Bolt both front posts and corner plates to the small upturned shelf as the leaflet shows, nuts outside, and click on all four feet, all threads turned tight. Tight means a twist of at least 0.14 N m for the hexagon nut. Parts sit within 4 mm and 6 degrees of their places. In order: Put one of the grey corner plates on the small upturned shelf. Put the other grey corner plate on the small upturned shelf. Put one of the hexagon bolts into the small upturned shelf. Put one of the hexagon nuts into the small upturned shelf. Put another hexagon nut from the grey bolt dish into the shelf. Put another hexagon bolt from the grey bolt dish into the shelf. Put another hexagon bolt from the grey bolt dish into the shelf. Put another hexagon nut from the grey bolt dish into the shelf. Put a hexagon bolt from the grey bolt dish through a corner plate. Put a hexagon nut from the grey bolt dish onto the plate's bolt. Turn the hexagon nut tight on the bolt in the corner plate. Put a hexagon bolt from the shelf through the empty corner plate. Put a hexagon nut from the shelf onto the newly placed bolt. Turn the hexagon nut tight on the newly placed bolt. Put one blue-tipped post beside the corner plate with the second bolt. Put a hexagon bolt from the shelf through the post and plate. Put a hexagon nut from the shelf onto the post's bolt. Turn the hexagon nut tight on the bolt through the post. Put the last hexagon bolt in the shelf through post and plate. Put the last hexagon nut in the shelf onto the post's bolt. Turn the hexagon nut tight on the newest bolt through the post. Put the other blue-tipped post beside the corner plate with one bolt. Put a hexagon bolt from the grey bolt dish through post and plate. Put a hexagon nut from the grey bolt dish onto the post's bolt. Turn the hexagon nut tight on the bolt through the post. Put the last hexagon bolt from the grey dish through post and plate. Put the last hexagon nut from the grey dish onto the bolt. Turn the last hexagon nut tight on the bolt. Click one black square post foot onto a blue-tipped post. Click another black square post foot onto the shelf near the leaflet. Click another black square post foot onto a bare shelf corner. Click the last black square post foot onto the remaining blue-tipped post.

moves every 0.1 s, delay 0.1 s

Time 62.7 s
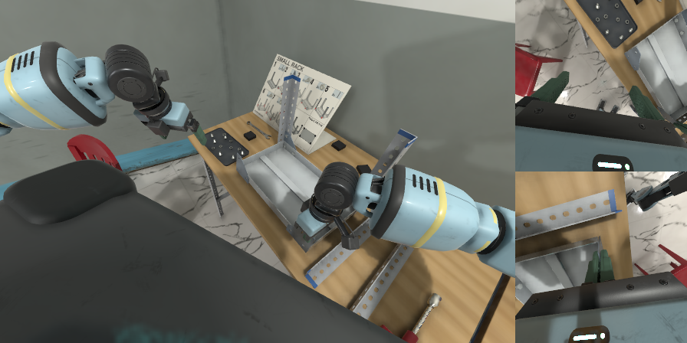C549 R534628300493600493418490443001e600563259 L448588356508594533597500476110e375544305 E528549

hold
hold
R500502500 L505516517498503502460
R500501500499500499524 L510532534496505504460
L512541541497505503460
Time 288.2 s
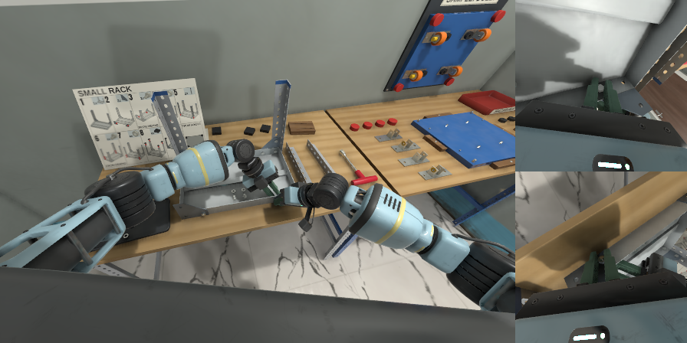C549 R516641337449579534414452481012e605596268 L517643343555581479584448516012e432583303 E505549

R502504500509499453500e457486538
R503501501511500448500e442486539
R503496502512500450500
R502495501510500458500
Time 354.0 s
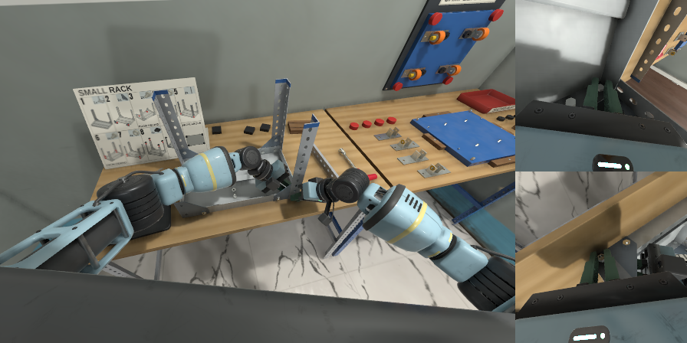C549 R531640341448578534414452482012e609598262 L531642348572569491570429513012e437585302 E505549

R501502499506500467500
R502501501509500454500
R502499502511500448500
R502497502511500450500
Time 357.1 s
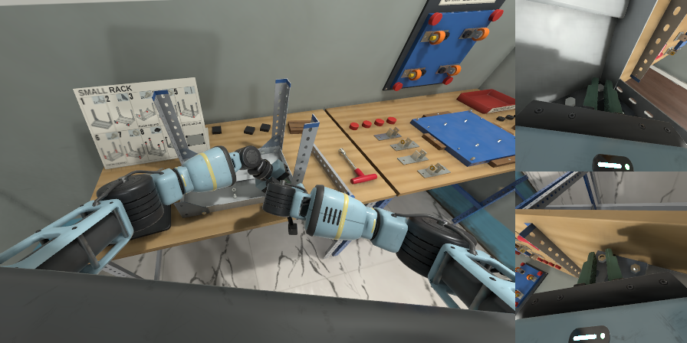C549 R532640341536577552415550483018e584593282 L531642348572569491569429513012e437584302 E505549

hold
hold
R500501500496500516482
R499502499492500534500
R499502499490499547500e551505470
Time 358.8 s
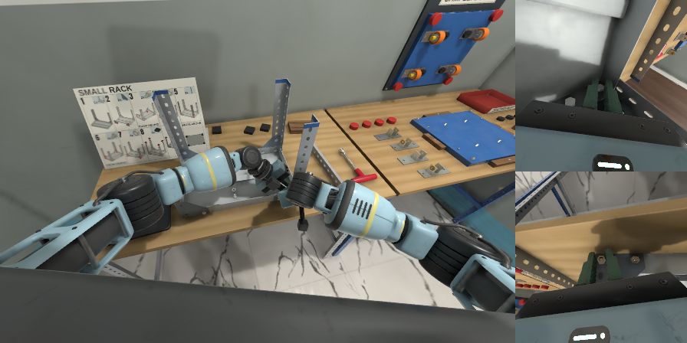C549 R532641341516586548406528480018e592594278 L531642348572569491569429513012e437584302 E505549

R500498499501500493482
R500501500497500515500e518499494
R500503499493500532500
R499504498490500545500
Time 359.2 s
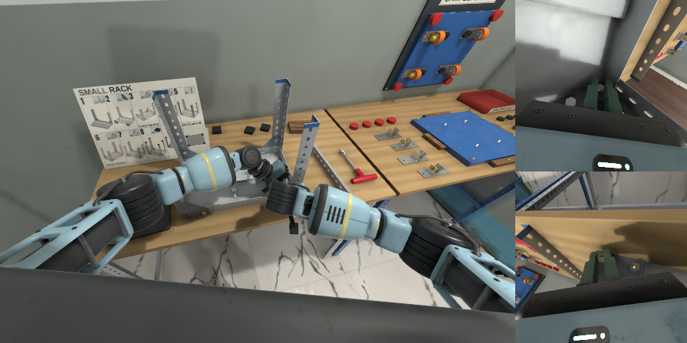C549 R532640341528581551411542482012e587594280 L531642348572569491569429514012e437585302 E505549

R498503498488500552500
R498501498489500551500
R498500498491501543500
R499500499494501525500e514503484
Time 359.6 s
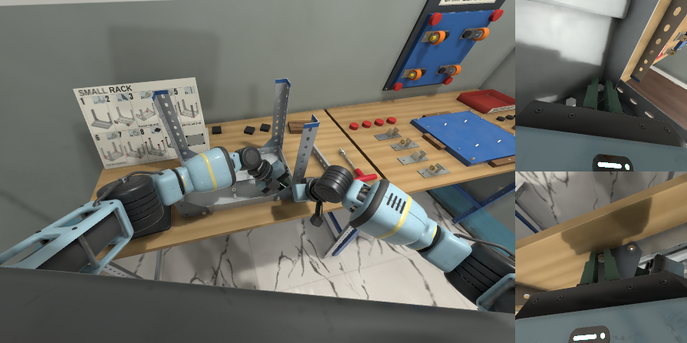C549 R531640341465586538406471480012e606597266 L531642348572569491569429514012e436585302 E505549

R499500499498501506510
R500502499503500484506
R501501500506500467500
R501500501509500455500
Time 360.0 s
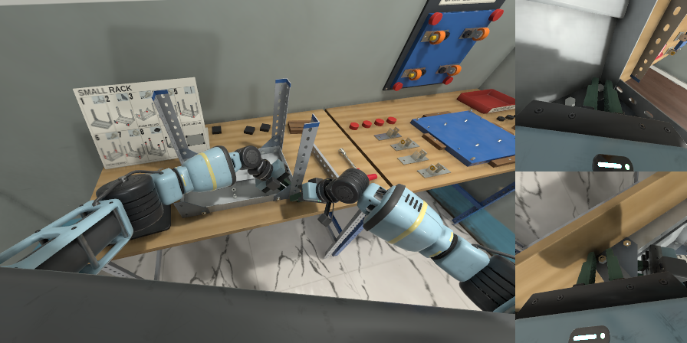C549 R531641340455582536411460481018e608597264 L531641348572569491570429513012e436584302 E505549

R502499501511500448500
R502498501511500450500
R501497501509500457500e453492528
R501497500506500474500
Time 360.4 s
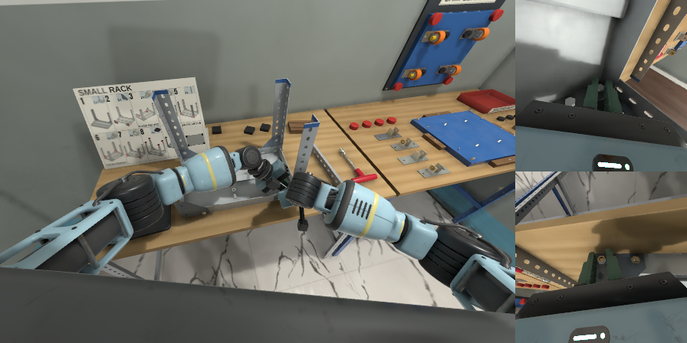C549 R532641341516586548406529481018e592594278 L531641348572569491569429513012e437584302 E505549

R500498500502500493482
R500502499496501515500
R499503499492500533500
R499504498490500546500e550506469
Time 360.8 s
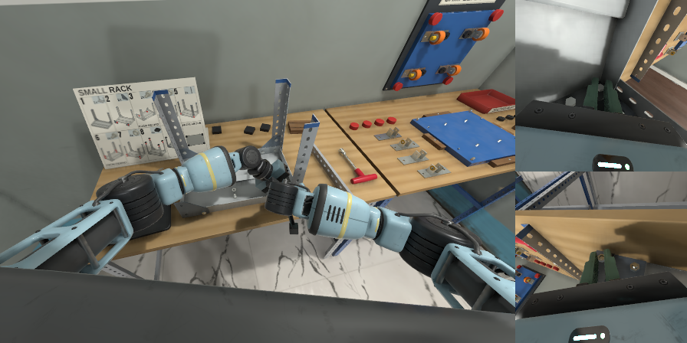C549 R532640341528581551411542482012e587593281 L531642348572569491569429513012e437585302 E505549

R499503498489500553500
R498502498489500550500
R498500498490501542500
R499500498494501525500
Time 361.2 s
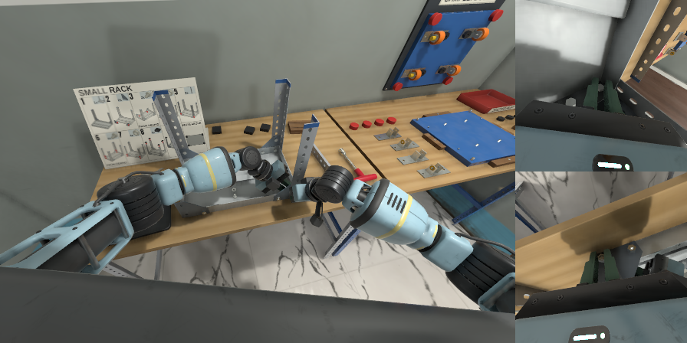C549 R531640341466586538406471480012e606596266 L531642348572569491569429514012e437585302 E505549

R500500498499501507510
R500501498503500485506
R501502498506500467500
R502501501509500454500
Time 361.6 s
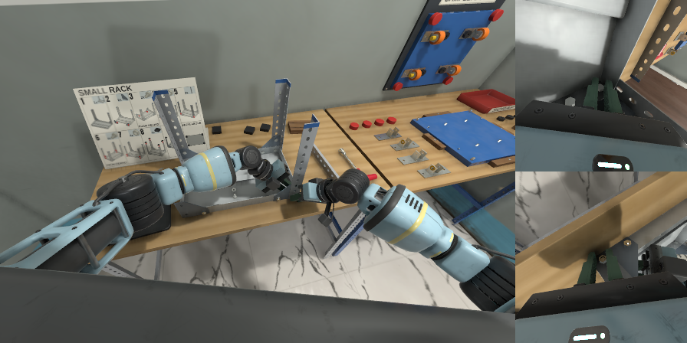C549 R531640340455582536411459481018e608597263 L531642348572569491570429513012e437584302 E505549

R502500502511500448500e455490541
R501497501511500450500
R501496500509501457500
R501497500505501474500
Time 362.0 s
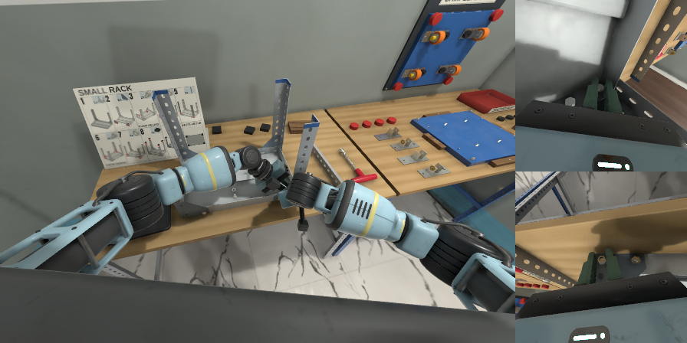C549 R532641341516586549406529480018e592593278 L531641347572569491569429513012e437584302 E505549

R500499500501500493482
R500502499497500515500
R500503499493500533500e538503481
R499504498489500546500
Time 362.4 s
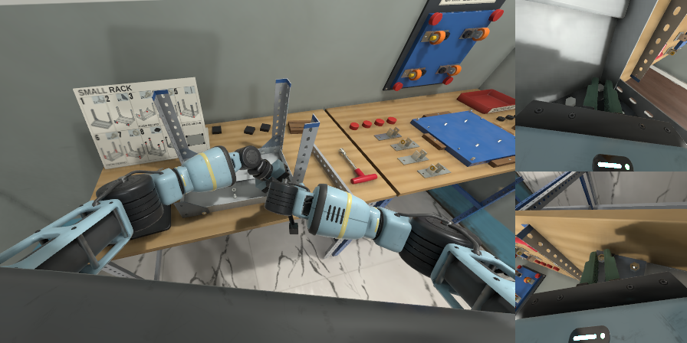C549 R532640341528581551411542482012e587593280 L531641348572569491569429513012e437584302 E505549

R498503498488500553500
R498502498489500551500
R498500498491501542500
R499500498495501524500e514503484
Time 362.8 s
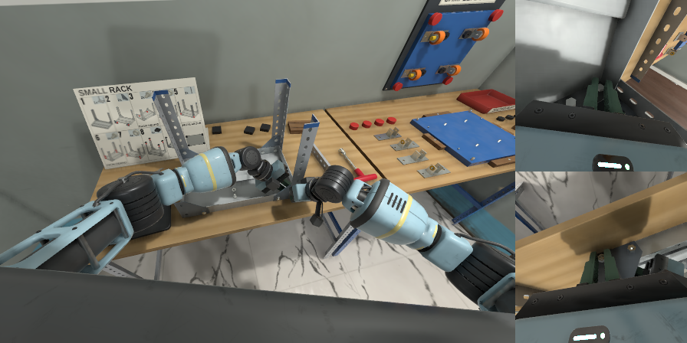C549 R531640341465586538407471480012e606596266 L531642348572569491569429513012e436585302 E505549

R499500498498501506510
R500501498502500485506
R500501500506500468500
R502501501510500455500
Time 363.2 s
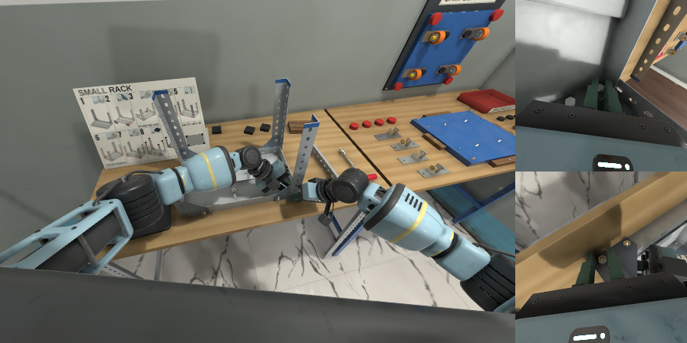C549 R531640340455582535411459481020e608596264 L531641348572569491570429513012e436584302 E505549

R502499501511500448500
R502497501511500450500
R501497501509500457500e452492528
R501498500506501474500
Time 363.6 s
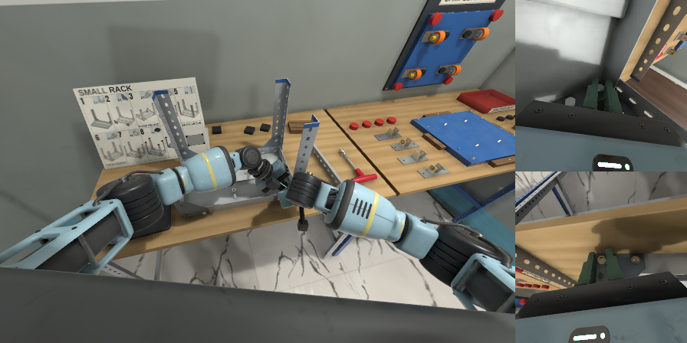C549 R532641341516586548406529480018e592594278 L531641348572569491569429513012e437584302 E505549

R500498500502501493482
R500501499496500515500
R499502499492499533500
R499503499490500546500e550506470
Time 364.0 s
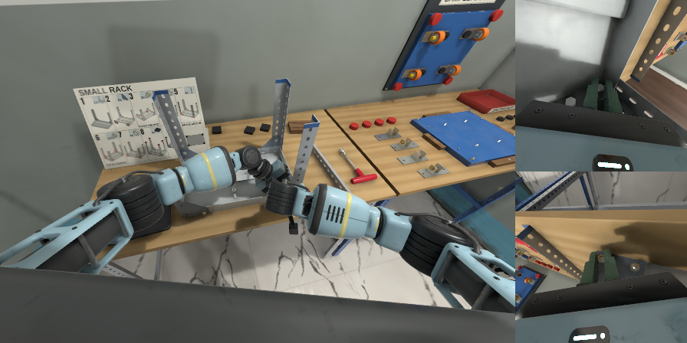C549 R532640341528581551411542482012e587593281 L531642348572569491569429513012e437585302 E505549

R498503498489500552500
R498501498489500550500
R498500498491501542500
R499499499494502525500
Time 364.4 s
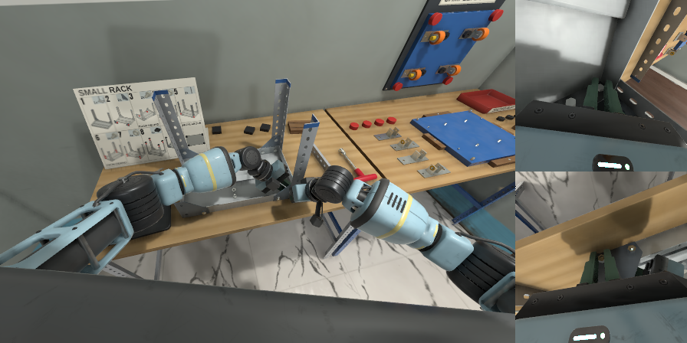C549 R531640341466586538406471479012e606596267 L531642348572569491569429514012e436585302 E505549

R499500499498501506510
R500501499503500485506
R501503499506500468500
R502501501509500454500
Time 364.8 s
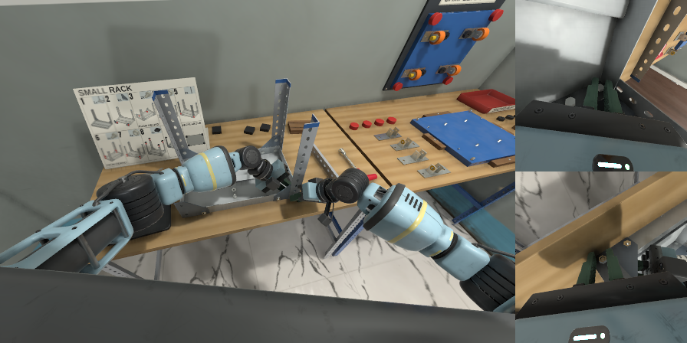C549 R531640340455582536411459481022e608597264 L531642348572569491570429513012e436584302 E505549

R502499502511500448500e455490541
R501497501511501450500
R502497501510501457500
R501497500506500474500
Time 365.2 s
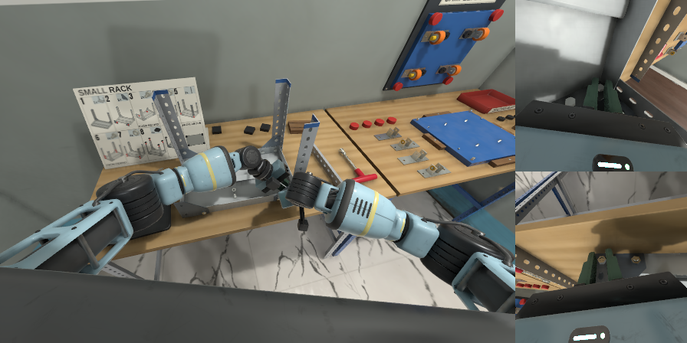C549 R532641341517586548406529481018e592593278 L531641347572569491569429513012e437584302 E505549

hold
hold
hold
hold
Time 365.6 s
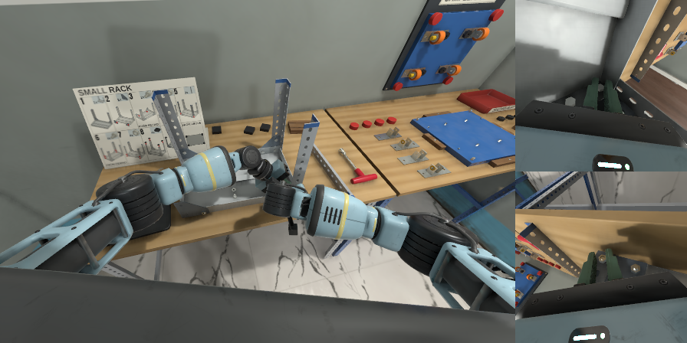C549 R532640341536577553415550483018e584593282 L531641347572569491569429513012e436584302 E505549

R499501500496500516482
R498502499492500534500e539502481
R499503498490500547500
R498503498489500552500
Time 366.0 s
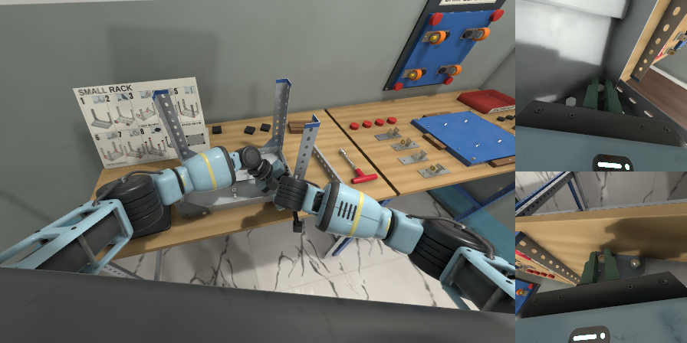C549 R532640341516586548406528481012e592593278 L531642348572569491569429513012e437585302 E505549

R498502498489500550500
R498500498491501542500
R499499498495501525500
R499500499498501506510
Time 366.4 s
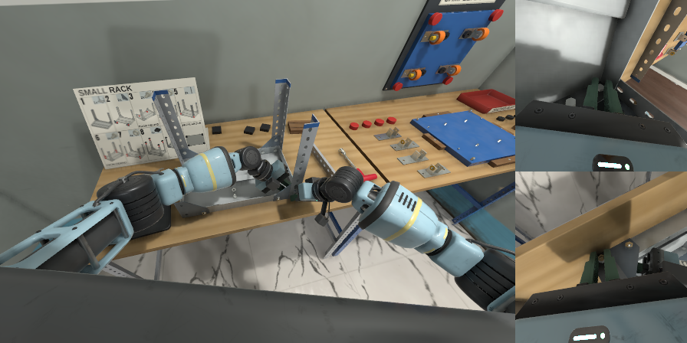C549 R531640341454581535411458481012e608597263 L531642348572569491569429514012e437585302 E505549

R500501498502500485506
R501501499506500467500e484490525
R501501501509500454500
R502499502511500448500
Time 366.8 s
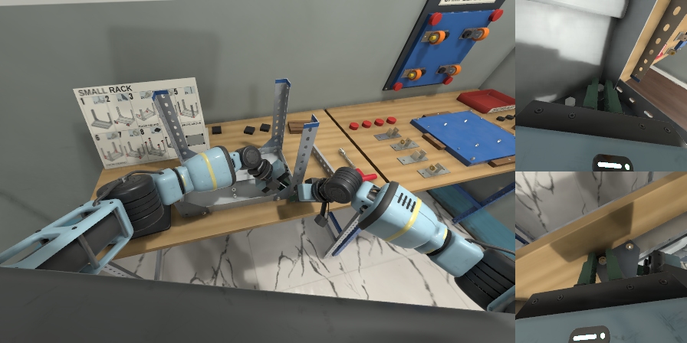C549 R531641340467587538406473480018e606596267 L531642348572569491570429513012e437584302 E505549

R502498501511500450500
R501497501510500457500
R500497500506500474500
R500498500502501493482e492496506
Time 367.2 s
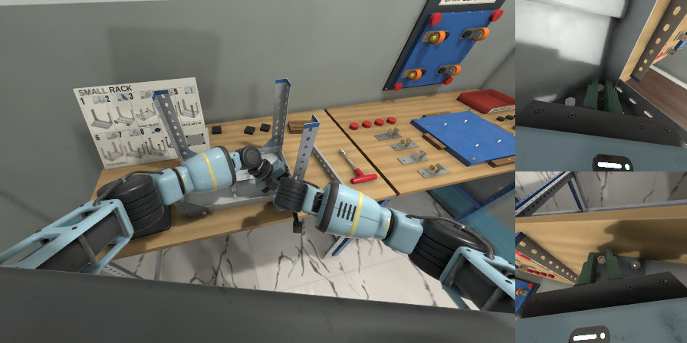C549 R532641341529581551411543482018e587593281 L531642348572569491569429513012e437584302 E505549

R501501499496501515500
R500503499492500533500
R499504498490500546500
R498503498489500552500e550507462
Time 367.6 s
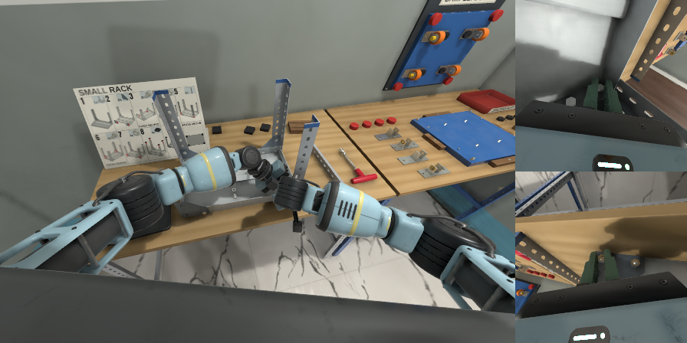C549 R532640341516586548406528481012e592593279 L531642348572569491569429513012e437585302 E505549

R498501498489500550500
R498500498491500542500
R499500498495501525500
R499500499498501506510
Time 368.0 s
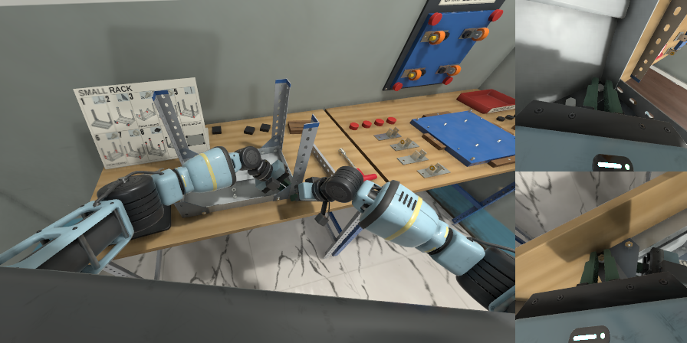C549 R531640341453581535411458481012e609596264 L531642348572569491569429514012e437585302 E505549

R500502498502500485506
R500502499506500468500
R501501501510500454500
R502499502511500447500
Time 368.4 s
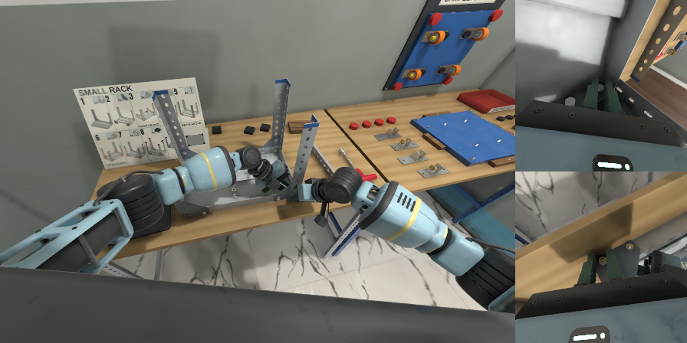C549 R531641340467587538406472480018e606595267 L531642348572569491570429513012e437584302 E505549

R502497501511501450500e449491537
R501496501509501458500
R501497500506500474500
R500499499501500493482
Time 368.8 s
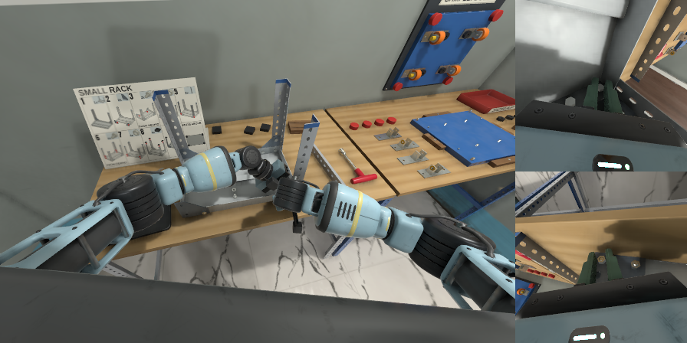C549 R532641341529581551411543482018e587592281 L531642348572569491569429513012e437585302 E505549

R501502499496500515500
R499503499493500533500
R499504499490500545500e550506470
R498503499488500552500e551506463
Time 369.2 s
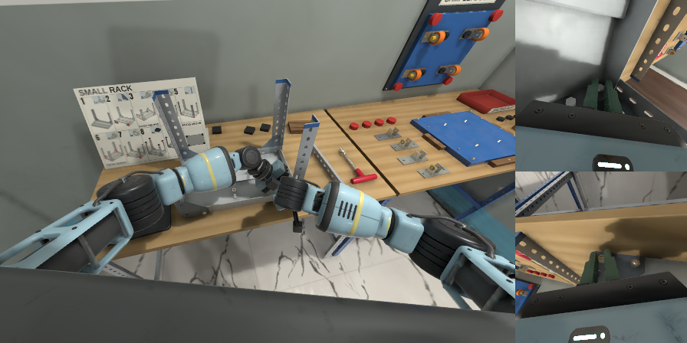C549 R532641341516586548406528481012e592593279 L531642348572569491569429513012e437585302 E505549

R498501498489500550500
R498500498491501543500
R499500499495501525500
R499500499499501506510
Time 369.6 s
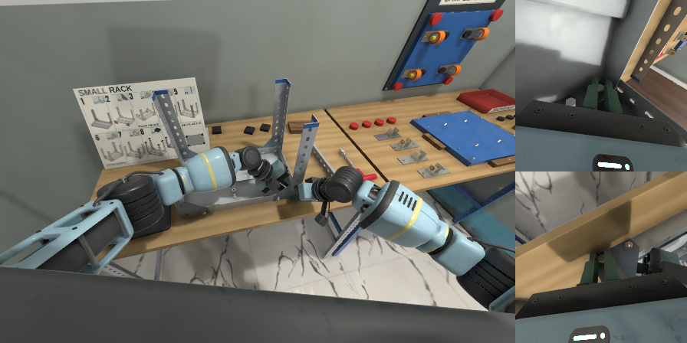C549 R531640341454581535411457481012e609596264 L531642348572569491569429513012e436585302 E505549

R499502499502500485506
R500502500506500468500
R501501501509500454500
R502499501511500448500e454490540
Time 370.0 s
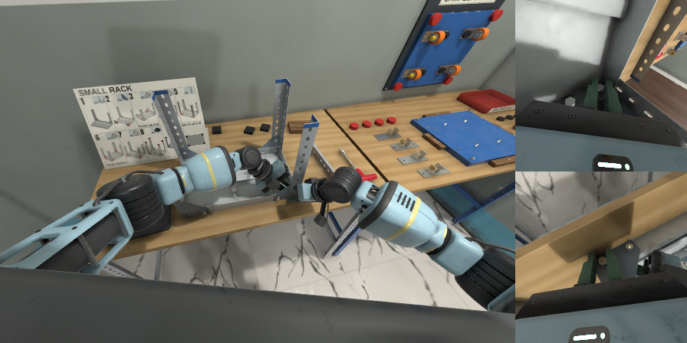C549 R531641340467587538406473480018e606595267 L531642348572569491570429513012e437584302 E505549

R502497501511500450500
R502497501510500457500
R501498500506500474500
R500499500501500493482
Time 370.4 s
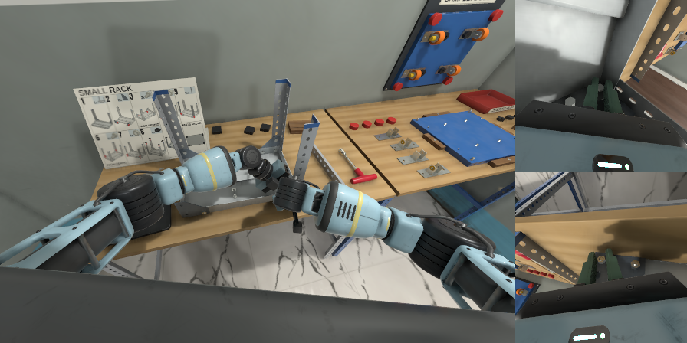C549 R532641341529581551411543482018e587592281 L531642348572569491569429513012e437585302 E505549

R501501499496501515500
R499502499493500533500e538502482
R499503498490500545500
R498502498488500552500
